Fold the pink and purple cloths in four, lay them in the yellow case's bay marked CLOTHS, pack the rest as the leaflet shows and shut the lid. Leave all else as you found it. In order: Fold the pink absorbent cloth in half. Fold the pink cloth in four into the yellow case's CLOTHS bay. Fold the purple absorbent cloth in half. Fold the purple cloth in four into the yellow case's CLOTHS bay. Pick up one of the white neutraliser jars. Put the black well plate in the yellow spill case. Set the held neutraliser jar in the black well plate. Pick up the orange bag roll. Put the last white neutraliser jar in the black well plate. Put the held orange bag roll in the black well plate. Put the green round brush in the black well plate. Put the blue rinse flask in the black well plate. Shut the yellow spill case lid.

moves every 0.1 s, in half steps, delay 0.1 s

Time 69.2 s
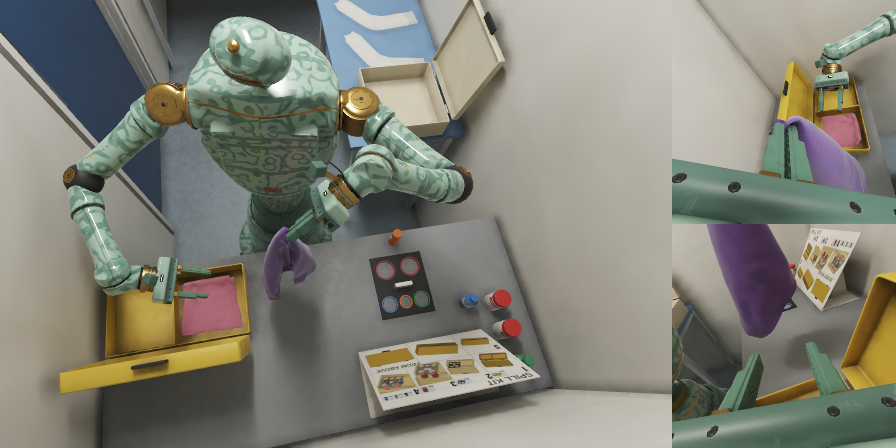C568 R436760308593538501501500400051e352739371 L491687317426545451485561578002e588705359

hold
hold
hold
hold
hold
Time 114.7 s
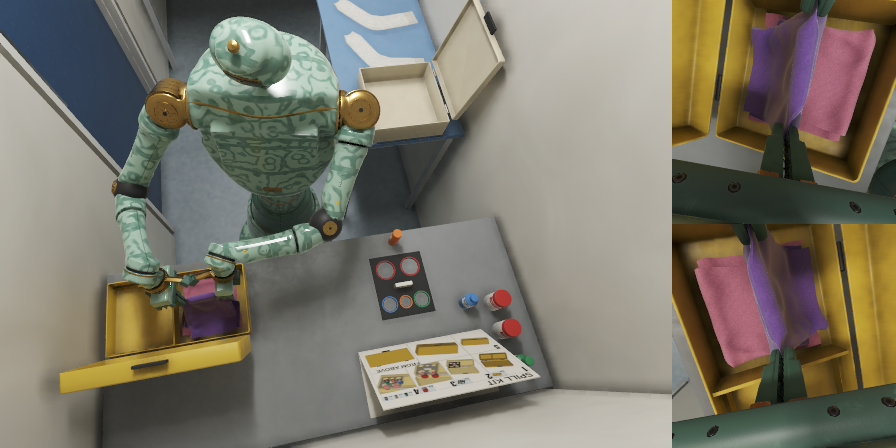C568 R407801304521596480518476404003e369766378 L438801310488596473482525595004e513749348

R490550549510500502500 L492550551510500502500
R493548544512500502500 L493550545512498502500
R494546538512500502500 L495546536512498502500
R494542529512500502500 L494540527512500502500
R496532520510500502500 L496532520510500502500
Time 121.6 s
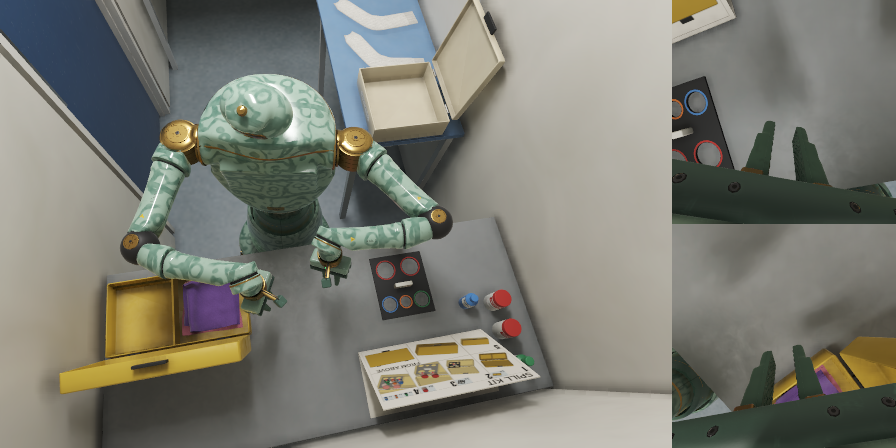C568 R473787300519597489475494403022e394743327 L519794319509596473407518531022e585736347

L549500500498490502500
L580500496496484501500
L603500494494478501500
L615500495494476501500
L617498497494474501510
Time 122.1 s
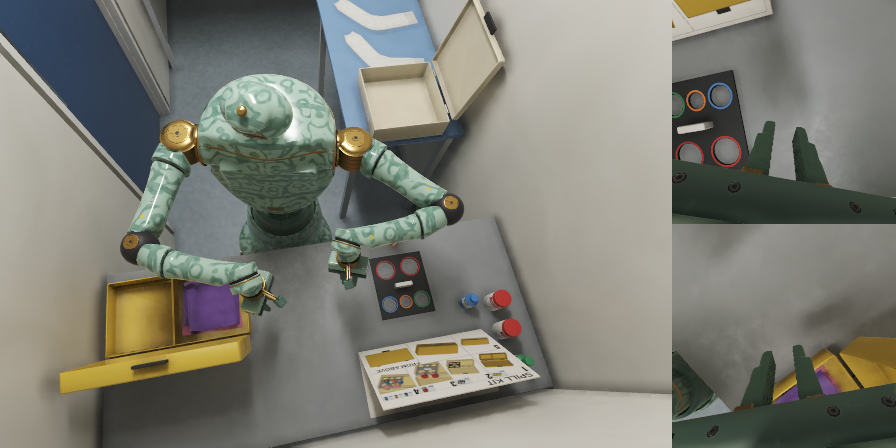C568 R473787300520597489475494403022e394743327 L536794318512595472403518519022e597738361

L621498496494474501500
L622500494492474500511
L622500494492474500500
L624498495492474500511
L620498494491474502500
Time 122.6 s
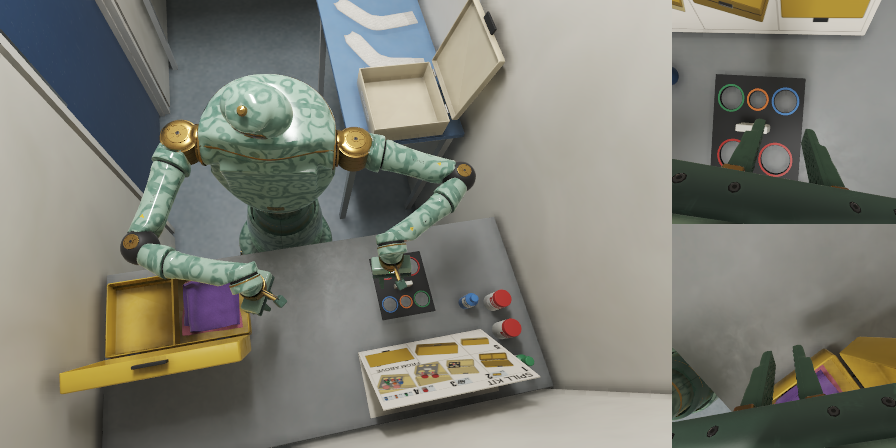C568 R473787300520597489475494403022e394743327 L569794316517593469402516494043e608740387

L620498494491474502511
L622498494491474502500
L622498494489474502511
L619500496489476502500
L622500494490476500504e500504520
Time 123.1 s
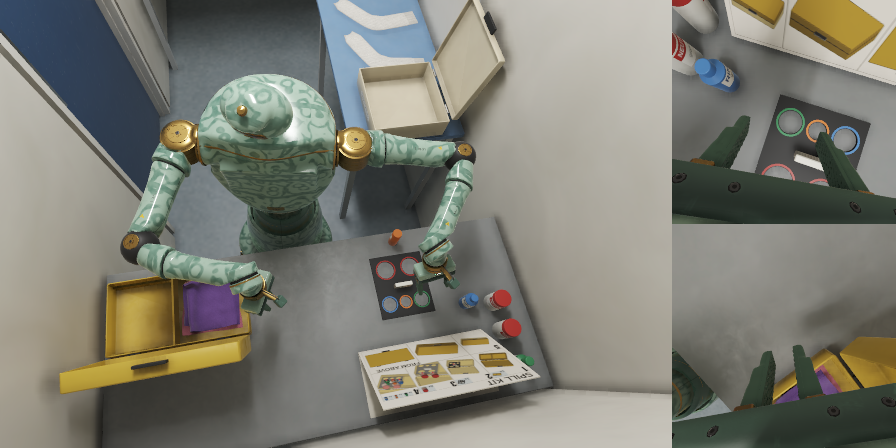C568 R473787300520597489475494403022e394743327 L602794314522591466406512469076e610740402

L620498494489474502500e502506509
L618498493489474502500e500504500
L620496494489476502500e500500492
L611498494489478502500
L602498492489478502500
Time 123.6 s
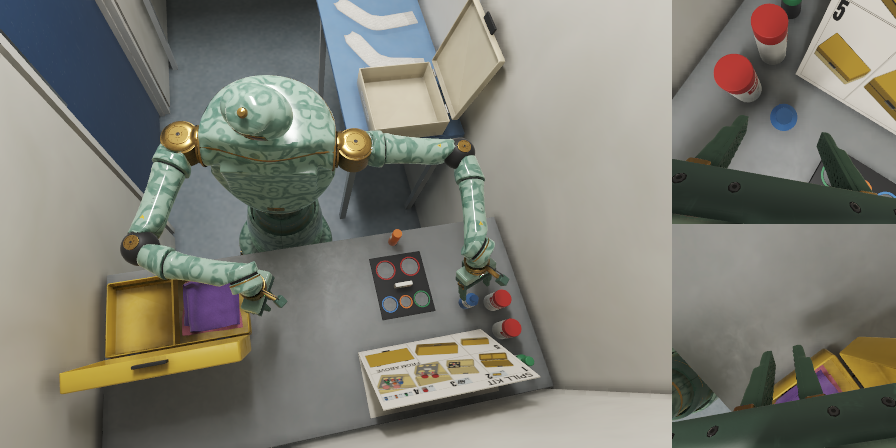C568 R473787300519597489475494403022e394743327 L635794313528589464415506448080e610741405

L585498493491482502500
L560498494494488501500
L540498496494492499500
L521498496496494499500
L511498498
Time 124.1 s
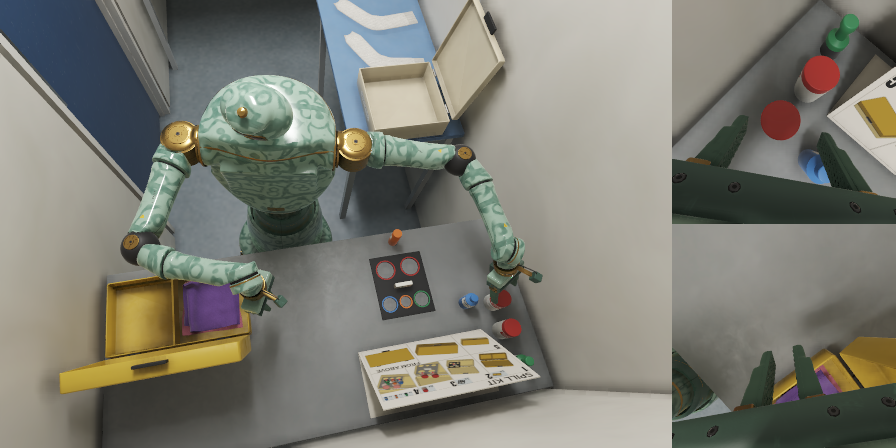C568 R473787300519597489475494403022e394743327 L656794312532587462423500436080e610741399

L502500498
hold
hold
hold
hold
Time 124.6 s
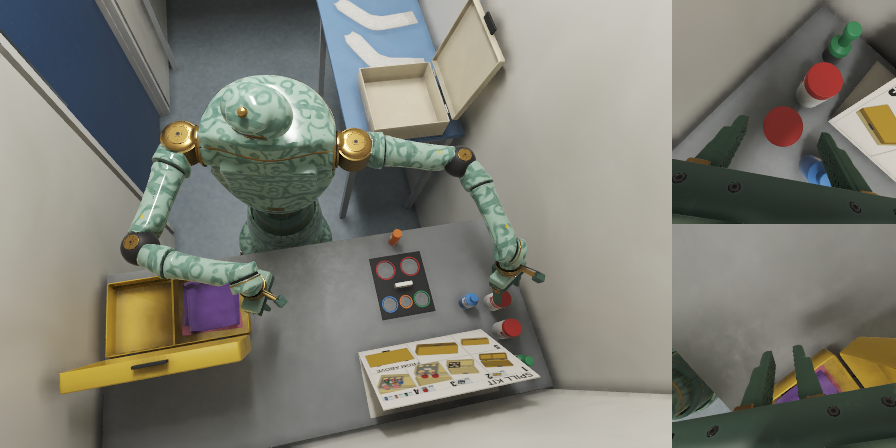C568 R473787300519597489475494403022e394743327 L657794311533587462424500435080e610741398

L502510498
L505522495
L506536491
L506544489
L508542489
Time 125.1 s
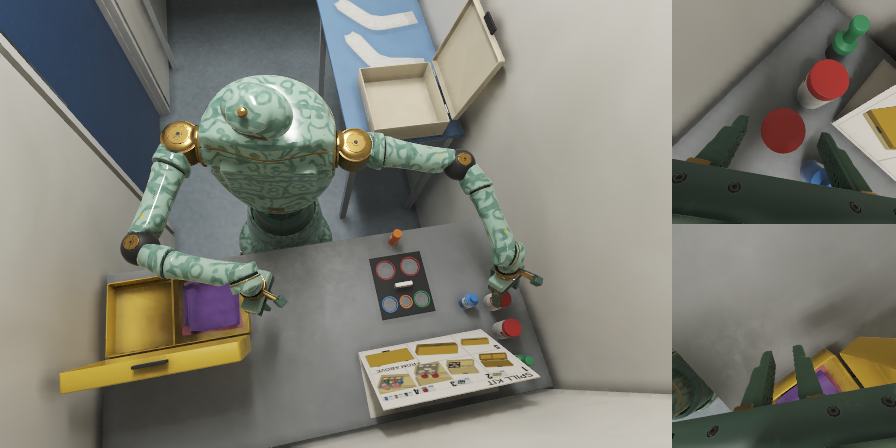C568 R473787300519597489475494403022e394743327 L658798310532587462424500435080e610742396

L508534491500500500496
L505524495
L503518496500500500476
L502510498
L502506500
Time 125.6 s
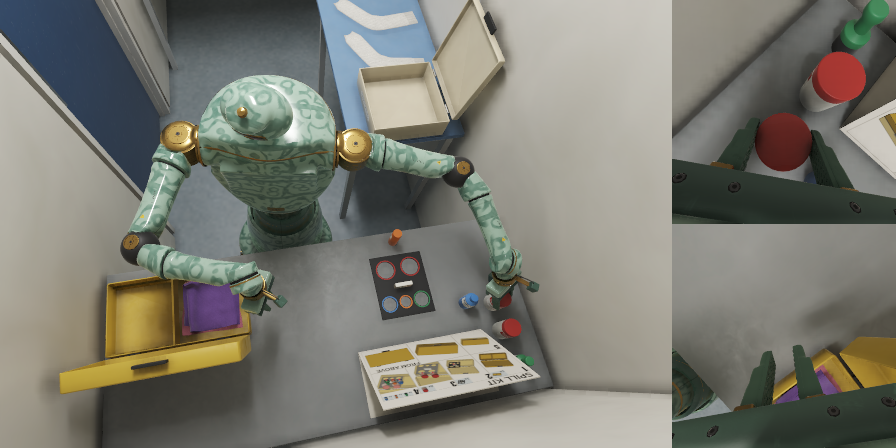C568 R473787300519597489475494403022e394743327 L660807307532587462424500435055e609744391

hold
L500504500
L500502500500500500497
hold
L500502500500500500490
L500502500500500500490
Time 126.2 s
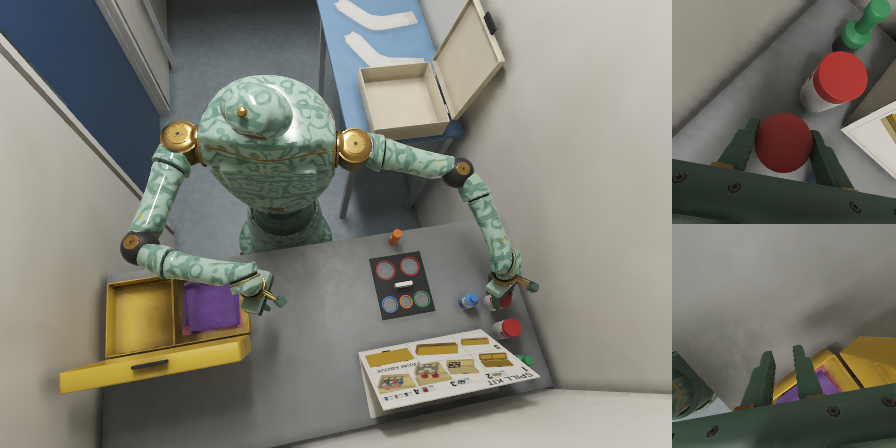C568 R473787300520597489475494403022e394743327 L660808307532587462424500435055e609744391

L500502500500500500490
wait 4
L500484500
L500464500
L498432500500502500500
L494404501498504500500
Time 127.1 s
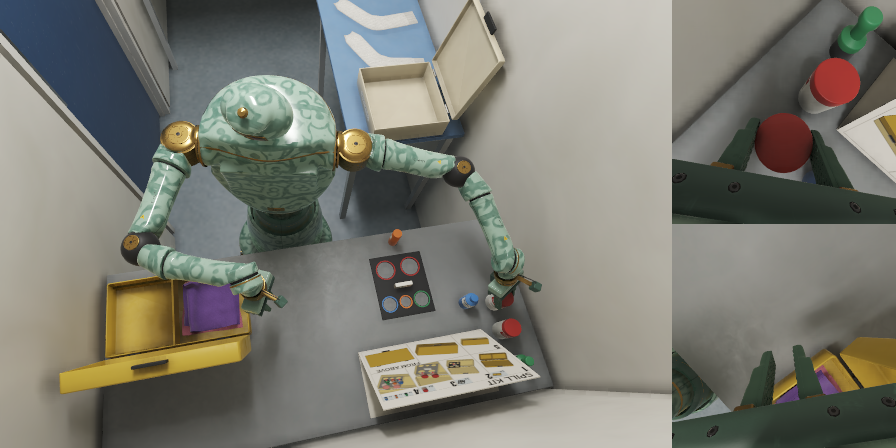C568 R474787300519598489475494403022e394743327 L660803307532587463424500435055e609743391

L486392499500508500500
L472392496500510500500
L451404492500510500500
L427426487500510500500
L403454484500510500500
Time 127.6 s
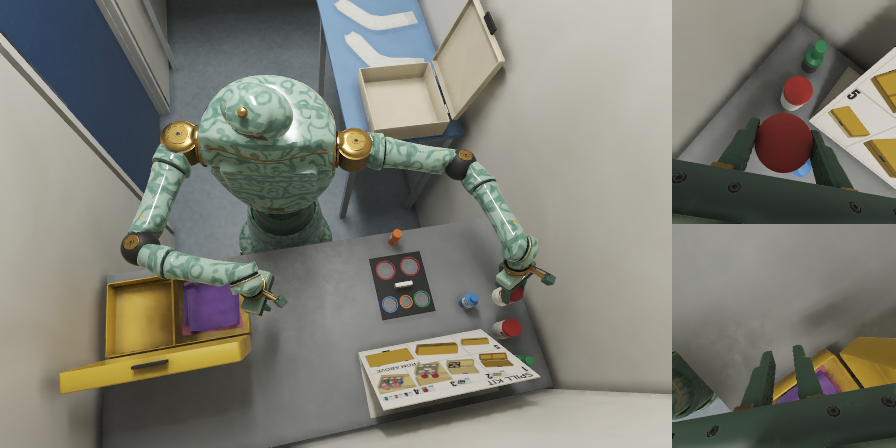C568 R474787300519598489475494403022e394743327 L652777306529587460419500441055e610740395

L391480484500512500500
L383500482500512502500
L379512482500512502500
L377518481500512502500
L381520482500512502500
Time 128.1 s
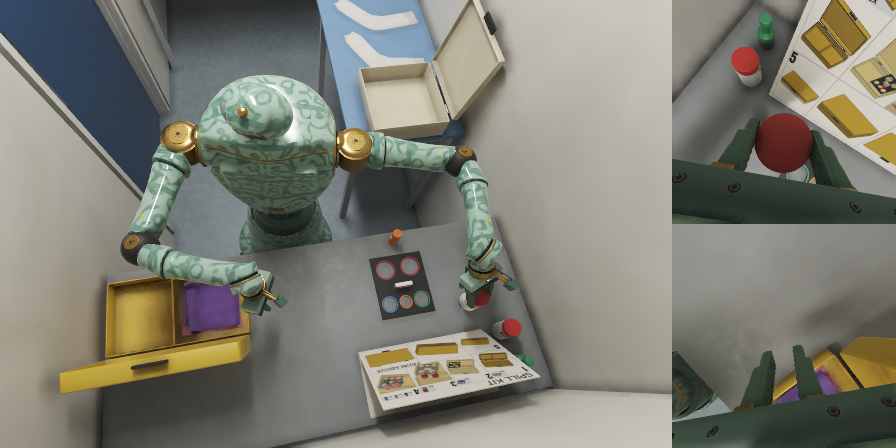C568 R473787300519598489475494403022e394743327 L622775301525587457414500450055e610739397

L379520482500512500500
L379518484500510500500
L377520483500510502500e495498454
L381518482500512502500
L383516482500512500500
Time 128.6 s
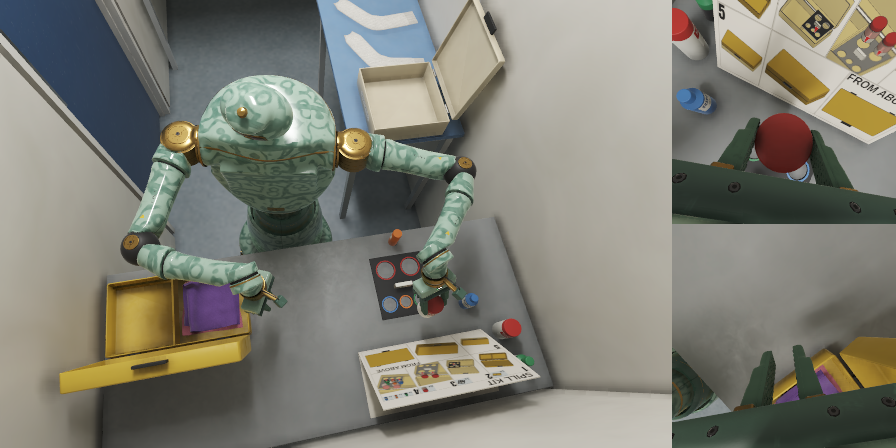C568 R473787300519598489475494403022e394743327 L590780296521587454409500458055e609740389

L383520484500512500500
L391518486500510500500
L403514486500510500500
L425510489500508502500
L446506493500506502500
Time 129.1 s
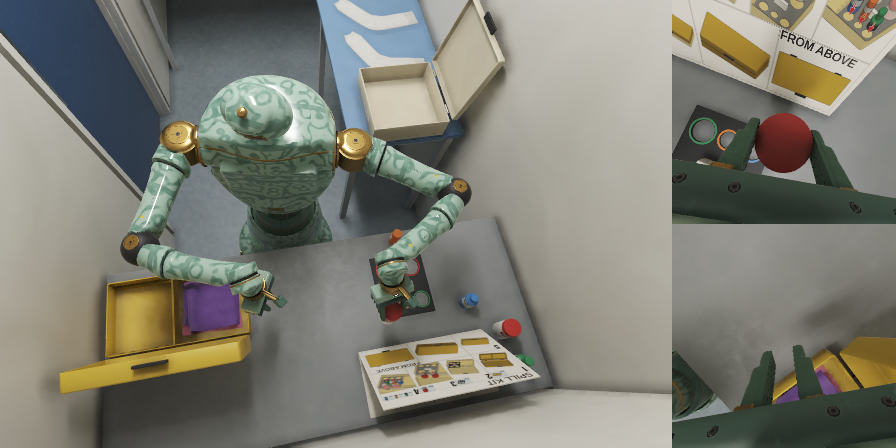C568 R473787300519597489475494403022e394743327 L561785292517587453406500467055e603741372

L468504498
L482502500
hold
hold
hold
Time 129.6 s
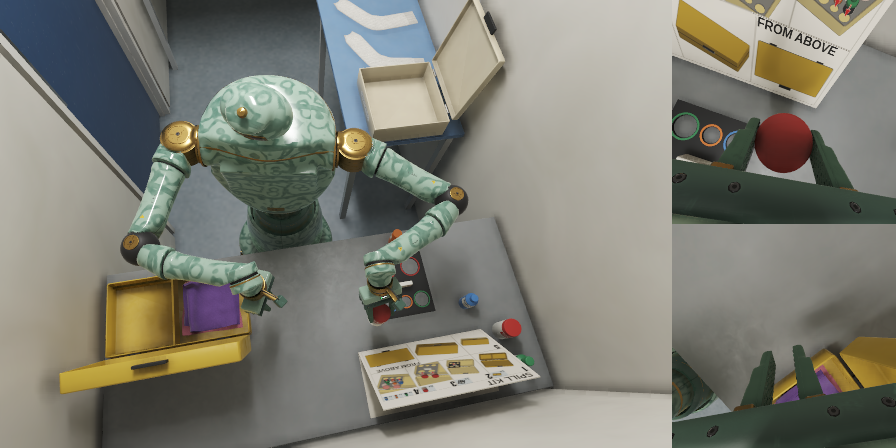C568 R473787300519597489475494403022e394743327 L555786291515587453405500469055e601742366

B500500502
B501499510
B502499521
B503498532
B504497541
B505497551
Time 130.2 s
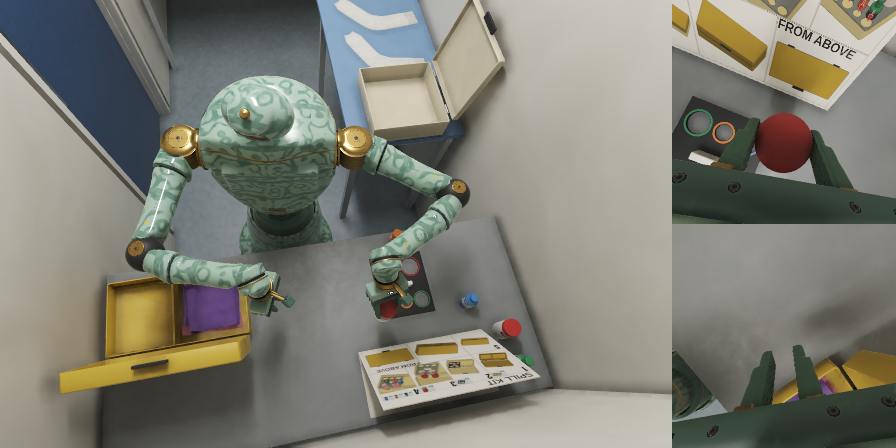C568 R480787299520597490480494402022e400743322 L562786296518587454407500464055e603742373

B506497559
B507496566
B507495572
B507495576
B508496578
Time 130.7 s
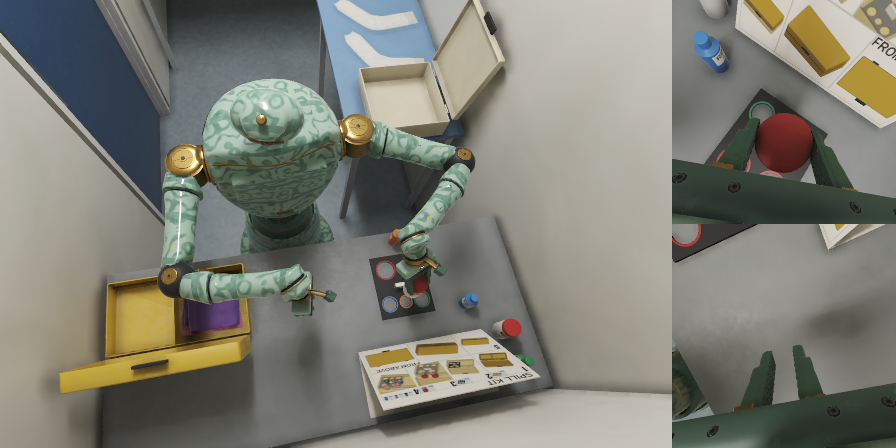C568 R507787301522598495503494400022e423743305 L588787316528587459418500443055e610742401

B508496578
L500498500 B508495578
B507495577
B507496573
B507496567
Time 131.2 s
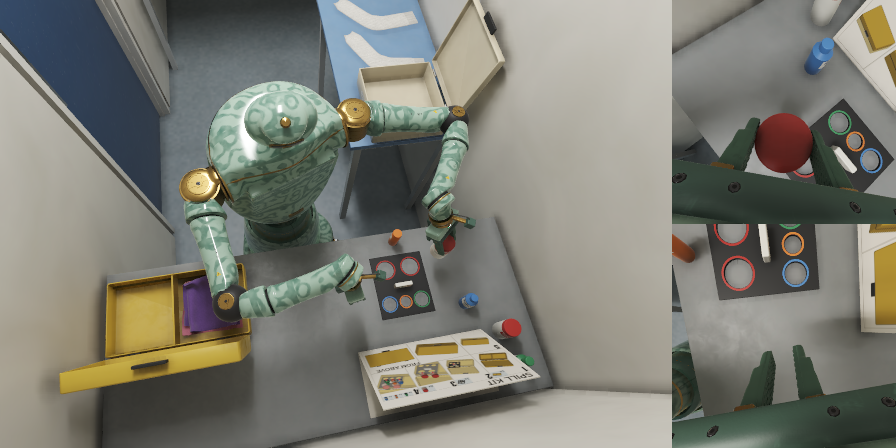C568 R539787313522598502532494405022e459743292 L612786350539587469438500422055e609742438

B506496561
B505497554
B504498543
B503498533
B502498523
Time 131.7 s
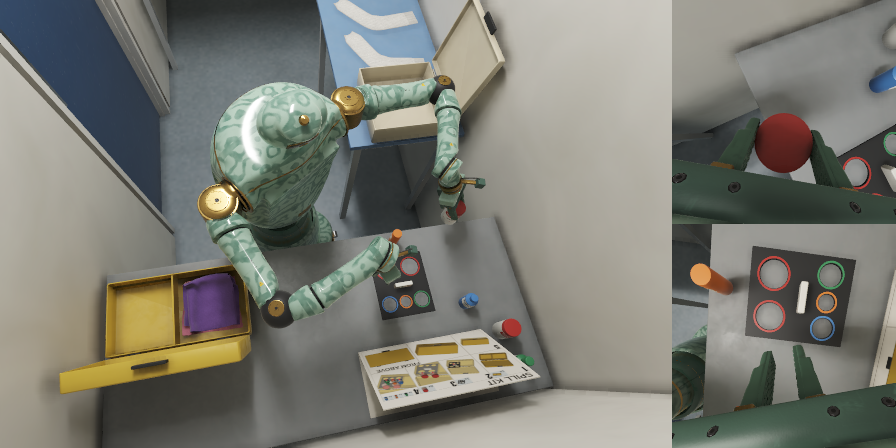C568 R561787327521598506552494415022e486743289 L624786380545587478456499410055e601742465

B502499513
hold
hold
hold
hold
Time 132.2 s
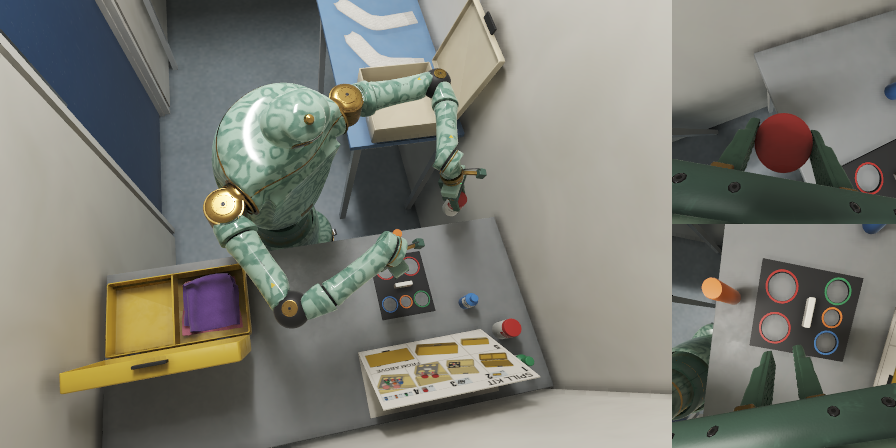C568 R565787331521598507556494417022e492743289 L625786386545587480460500408055e599742470

hold
hold
R507506497500506500505
R518516493502514498518
R531528488504524499500
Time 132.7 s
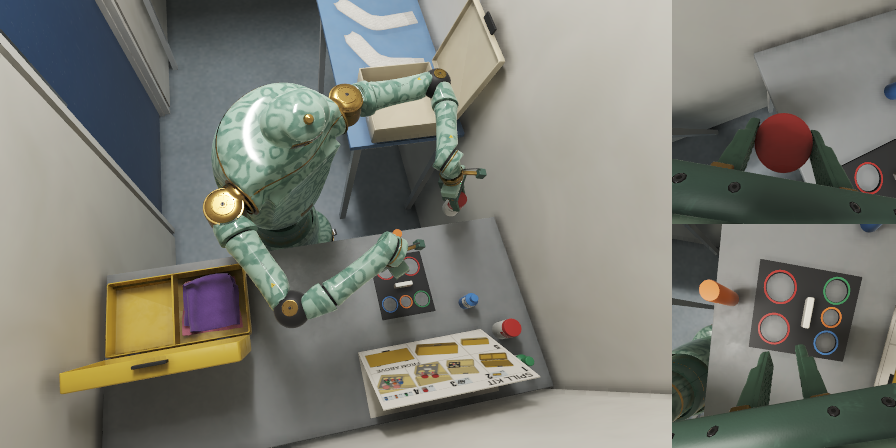C568 R565787330521597507554494416027e492744290 L625786386546587480460500408055e599742470

R542538484506532499500
R547542481507534497500
R544540483505534497500
R537532487505528497500
R527522489503520496500
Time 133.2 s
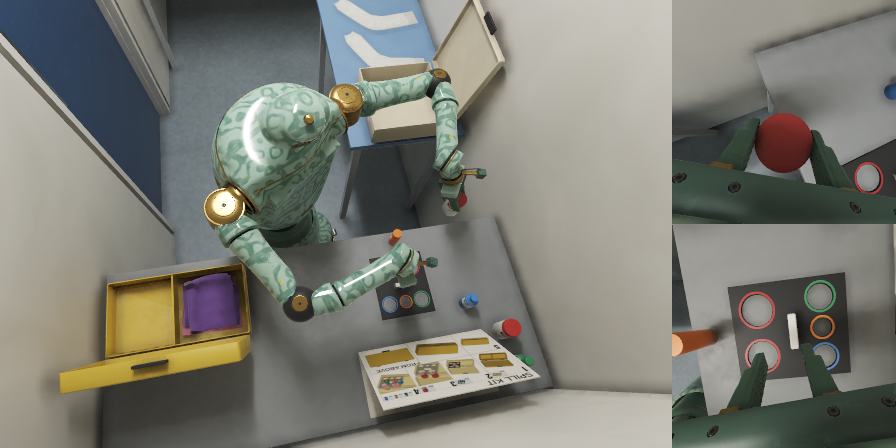C568 R577798326524597505527499404040e497749294 L625786386546587480460500408055e599742470

R516514493502512498500
R509506498502506498500
R504502499500504498500
hold
hold
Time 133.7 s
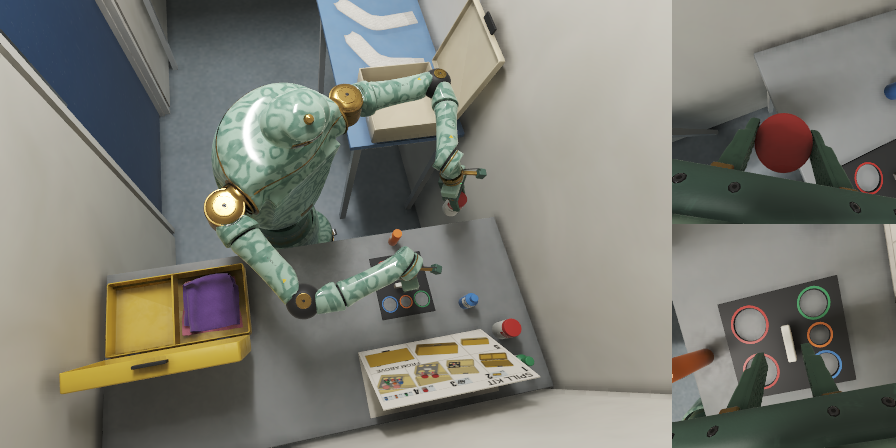C568 R581801324526597505518500402040e499751296 L625786386546587480460500408055e599742470

hold
hold
R498496502
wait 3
R500510500
R500524498
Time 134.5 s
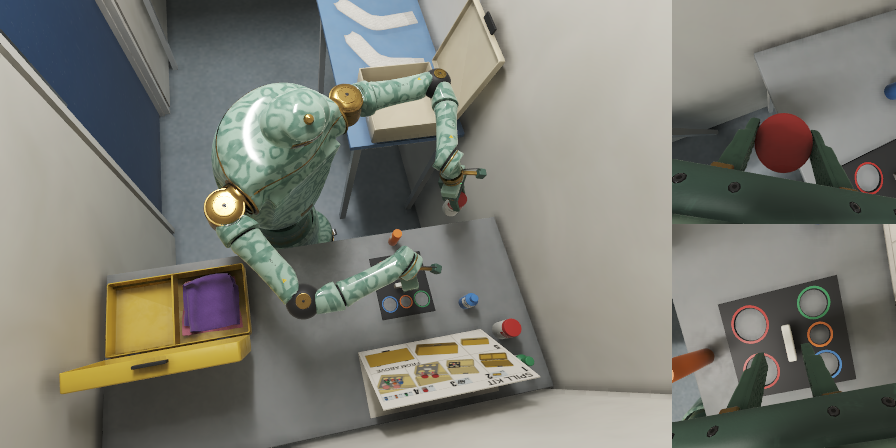C568 R581801324526596505518500402040e499751296 L625786386546587480460500408055e599742470

R503542496
R503552496
R503556496
R500552498
R500542498500500502500
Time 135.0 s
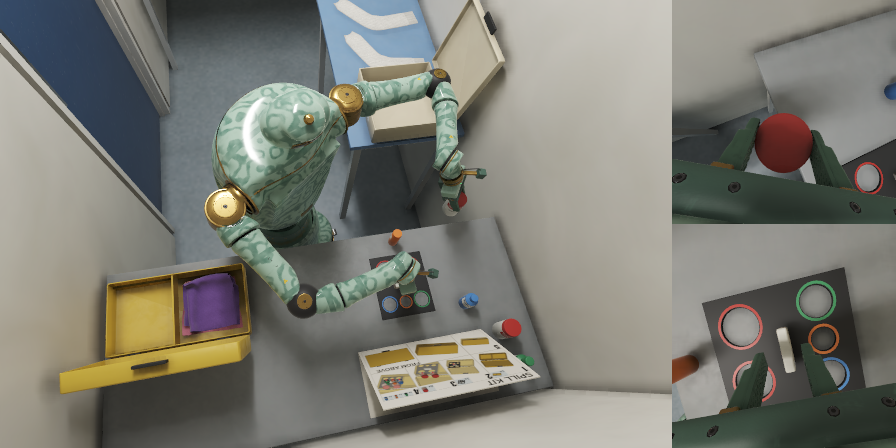C568 R581812323526597505518500402040e499758298 L625786386545587480460500408055e599742470

R500530500498498502495
R500520500
R498516502500500498482
R498512500
hold
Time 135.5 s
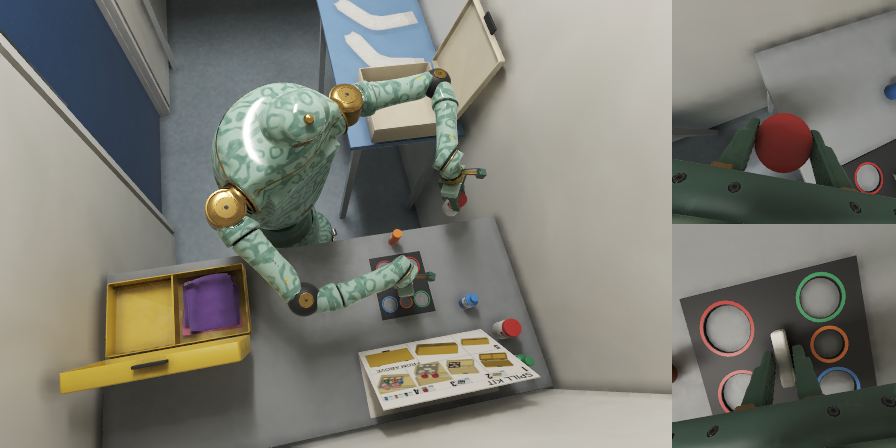C568 R582821323525597505519500402018e499763299 L625786386546587480460500408055e599742470

R500500502
R500500502500500500482
hold
hold
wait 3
R498480500500502500500
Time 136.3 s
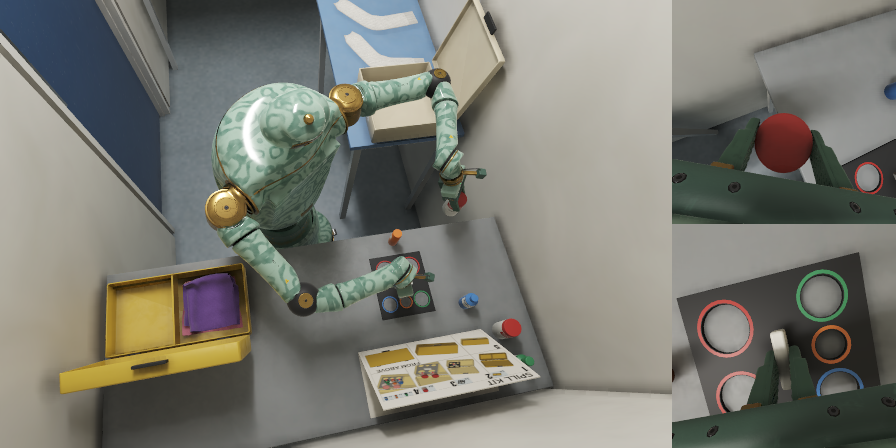C568 R582822323525597505519500402013e499763299 L625786386546587480460500408055e599742470

R498458502500504500500
R493426505500514500500
R484404509500528500500
R468396516500542500500
R452404525500550500500
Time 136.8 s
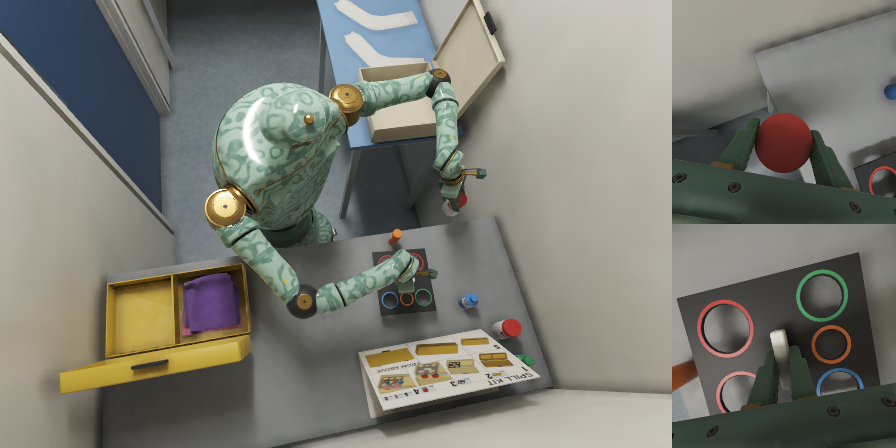C568 R580808324526597502507500400013e499755296 L625786386545587480460500408055e599742470

R432422535500556500500
R418440542502558500500
R411460545502556502500
R411474547502552502500
R425484540502544502500
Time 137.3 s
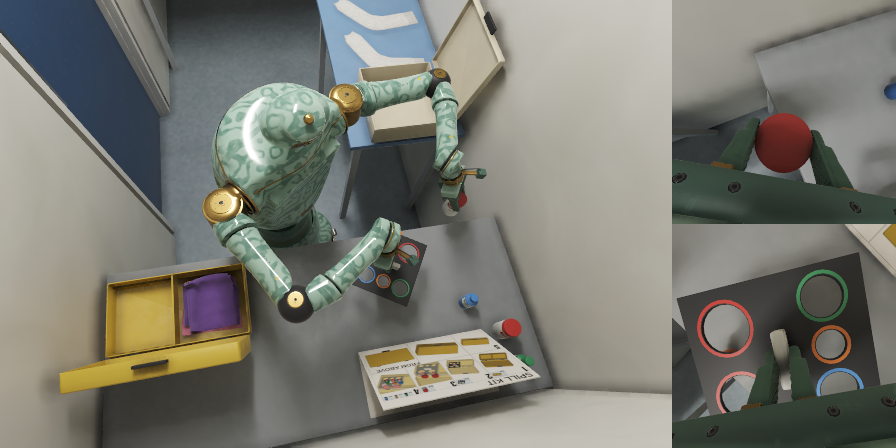C568 R562789333524596489458500409013e495735292 L625786386546587480460500408055e599742470

R443490531502532502500
R461494519500520502500
R480496510500512500500
R491498504
R495498503
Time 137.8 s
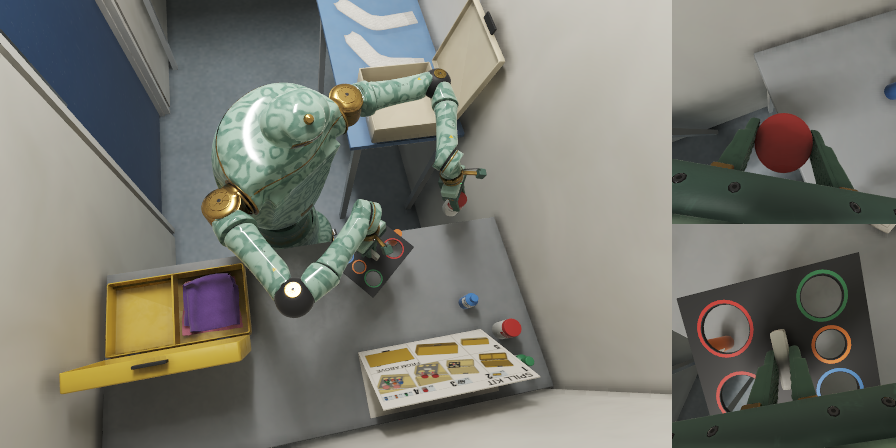C568 R549787340520597483435500424013e494724293 L625786386546587480460500408055e599742470

hold
hold
hold
R500498500 B500500496
B499501489
B499501482
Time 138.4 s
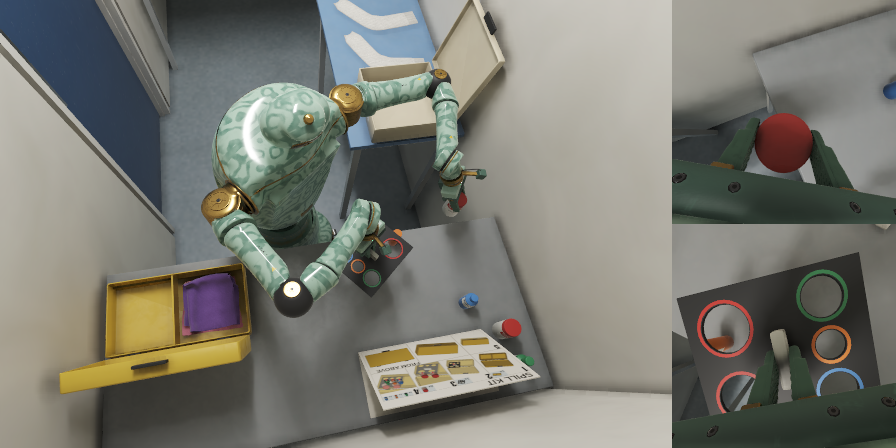C568 R548787340519597483434500425013e494724293 L625786385545587479459500409055e599742469

B498501474
B498502466
B497503460
B497503453
B496503447
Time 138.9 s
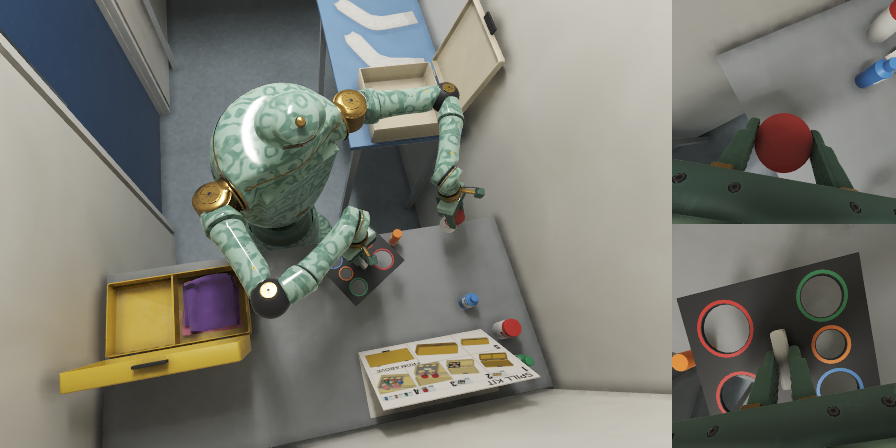C568 R539787332517597481426500433013e480724292 L621786368543587474449500414055e605742456

B496503441
B495504436
B495504431
B495504427
B495505424
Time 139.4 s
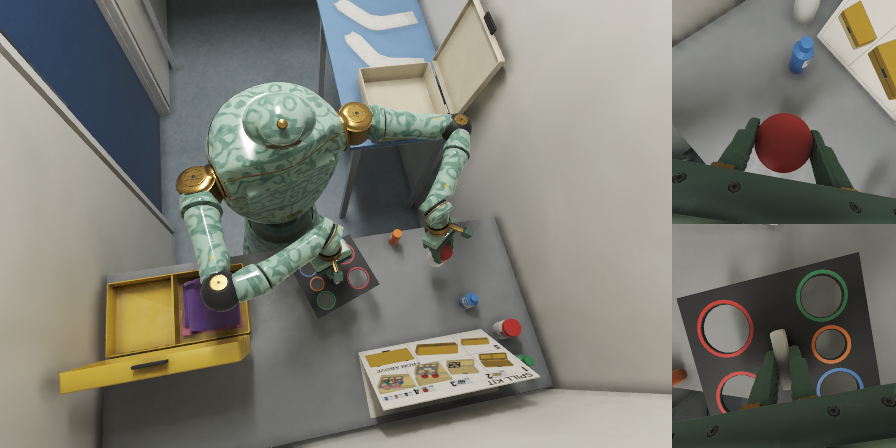C568 R517787321512597477412500452013e452724296 L605786336535587465430500429055e611742427

B495505421
B495505418
B494505416
B494505416
B494505417
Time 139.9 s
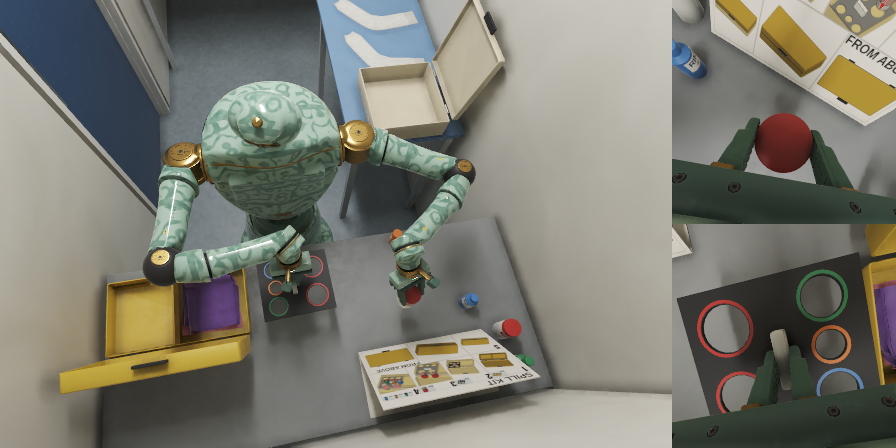C568 R487787315505597475402500481013e418724310 L576786302523587456412500453055e609742388

B494505418
B495505418
B495505421
B495505423
B495504427
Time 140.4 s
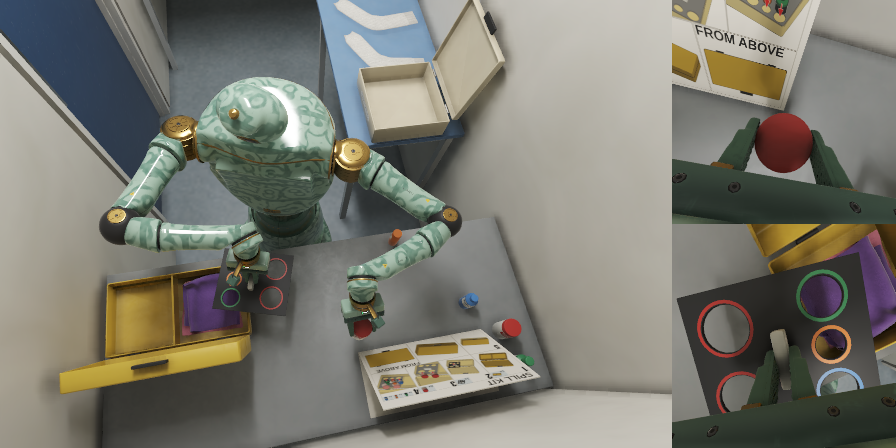C568 R457787318497597474401500512013e389724335 L537787279508587451402500482055e594742351

B495504432
B495504437
B496503442
B497503447
B497503453
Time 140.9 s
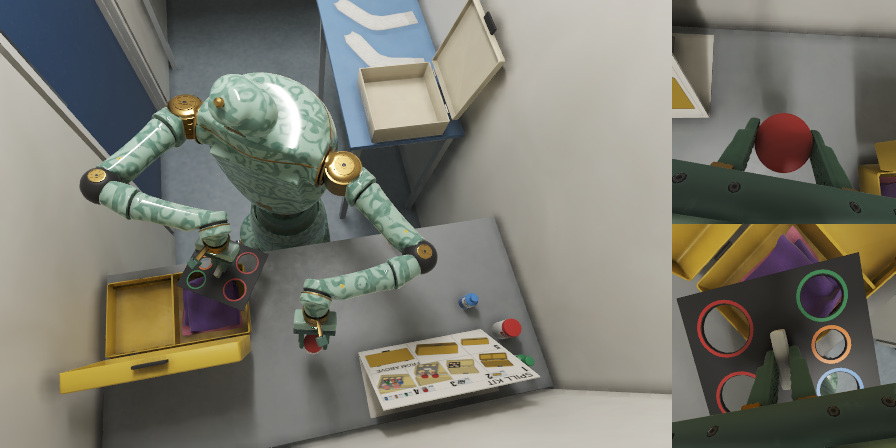C568 R434787327491597476407500536013e372724360 L503786270496587450400500507055e575742325

B497502459
B498502467
B498502475
B499501483
B499500490
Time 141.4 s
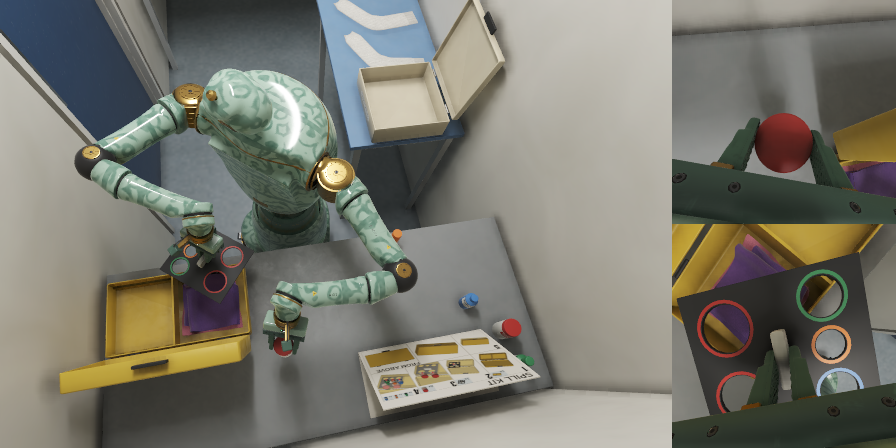C568 R423787334488597477412500547013e365724376 L484786268490587451402500519055e561742312

hold
hold
hold
hold
hold
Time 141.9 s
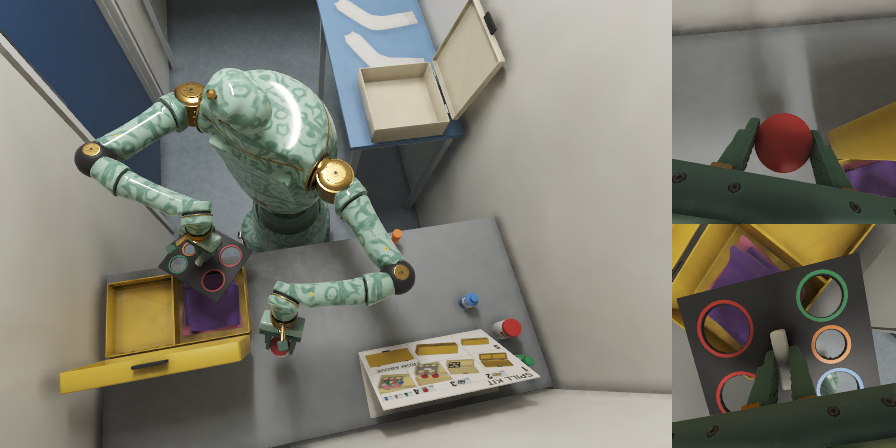C568 R422787335487597477412500548013e365724379 L482786269489587451402500521055e559742311

R489500496500508500500
R476504487500516500500
R458510475500528500500
R442516466500538500500
R429518457500546500500
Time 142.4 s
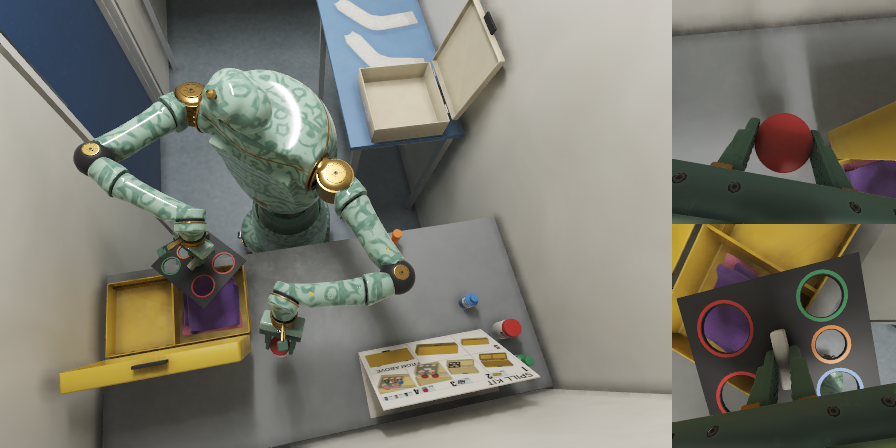C568 R415789330484597480421500562013e364724379 L482786269489587451402500521055e559742311

R424520454498550500500
R424520454498552502500
R423520456500552502500
R431518459500546500500
R438516463498540500500
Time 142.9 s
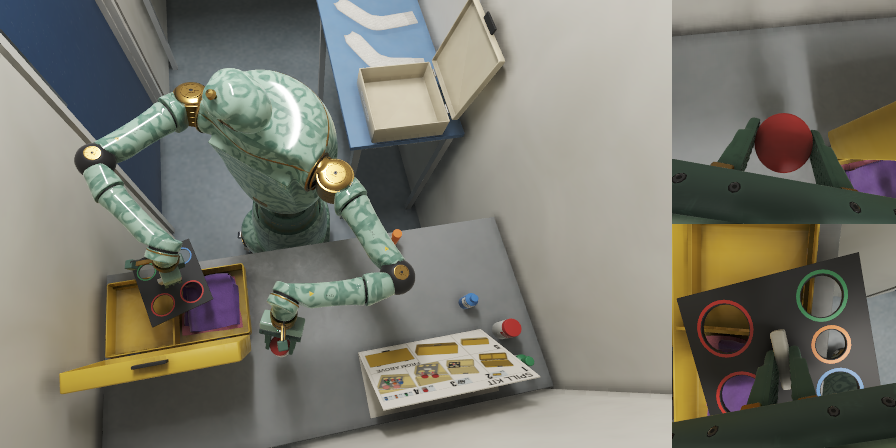C568 R397794319477597489454499589013e363727379 L482786269489587451402500520055e559742311

R451512472498532502500
R467508481500524502500
R480504488500516500500
R489500492498508500500
hold
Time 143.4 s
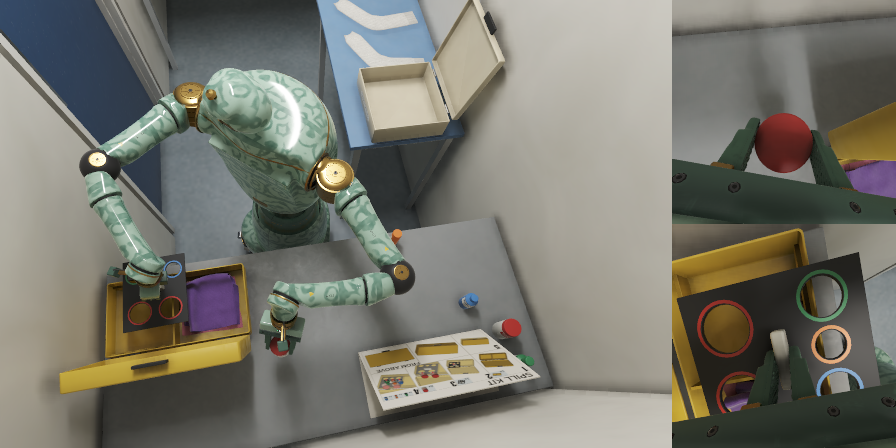C568 R385798312475597495480500598013e365730377 L482786269489587451402500520055e559742311

hold
hold
R492498490500500498500
R480500476501502496500
R472502460501502494500
R463504450501500494500
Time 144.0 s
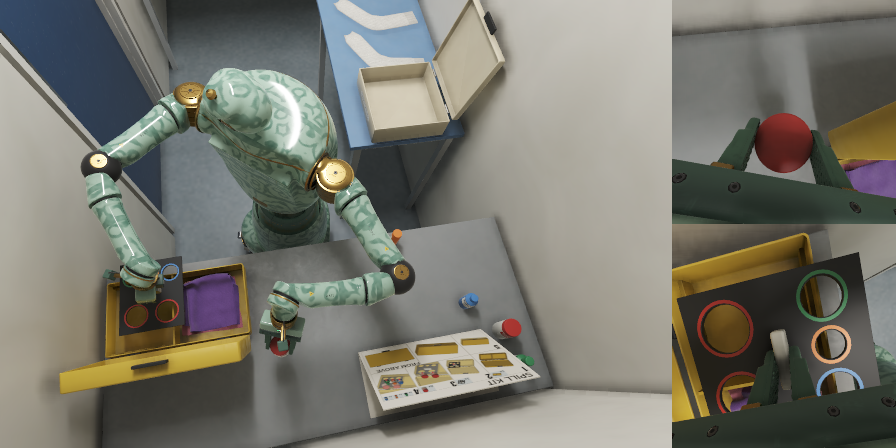C568 R383798310476597495481500598013e366731376 L482786269489587451402500521055e559742311

R465508452501500496500
R473514462498500498500
R482516476498500498500
R490516488
R495514495
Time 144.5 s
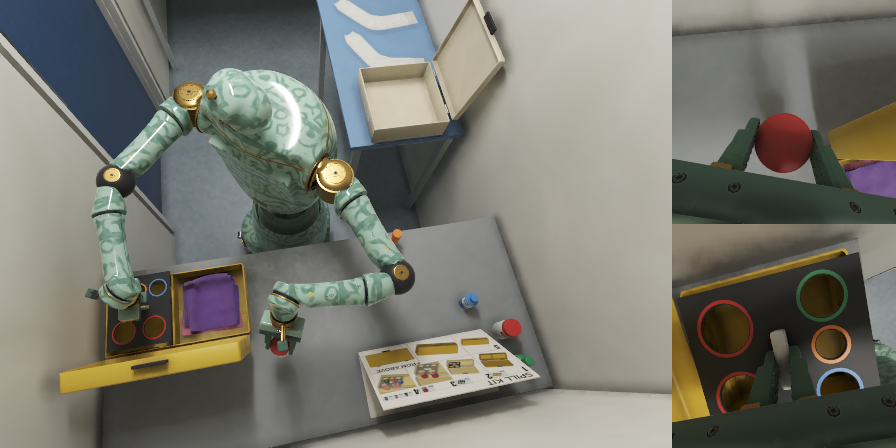C568 R375801298481598497482500598013e373738371 L482786269489587451402500521055e559742311

R498510498
R500504500
hold
hold
R500498502
R500502500
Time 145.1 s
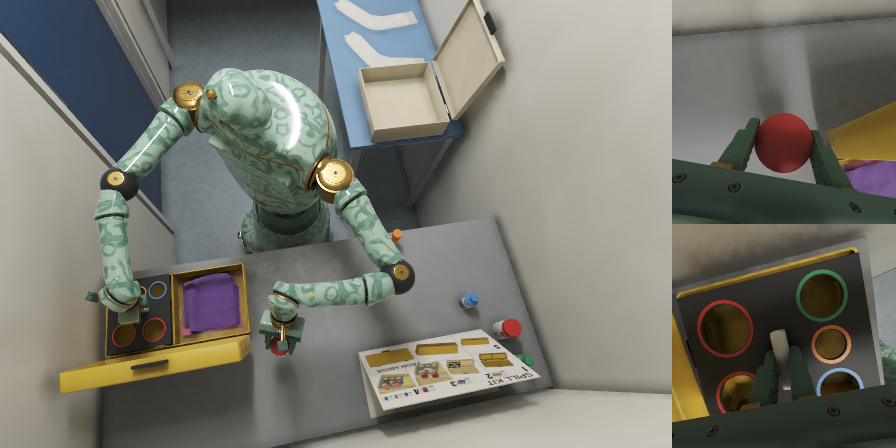C568 R374804297481598496482500598013e374740370 L482786269489587451402500521055e559742311

R500506500
R500508500
R498508502
R496510501498500500500
R494510499
